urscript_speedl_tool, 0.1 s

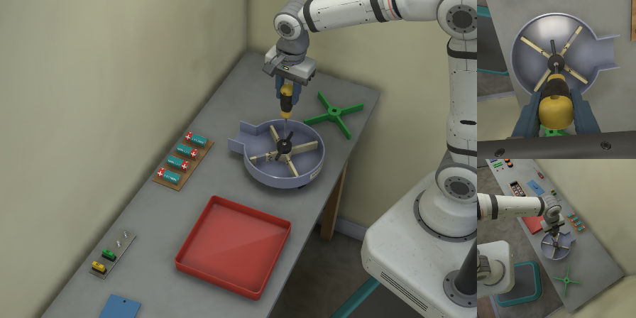R 118 1000 1084, 0 100 1, -85 0 52, 31. Base. Camera 1268, 0 75 66, 100 0 0

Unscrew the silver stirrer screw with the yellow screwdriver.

speedl(in_tool([-0.004, 0.009, 0.000, -0.01, -0.01, 2.21]), a=5)
rq_move(255)
set_base([0.000, 0.000, 0.00])
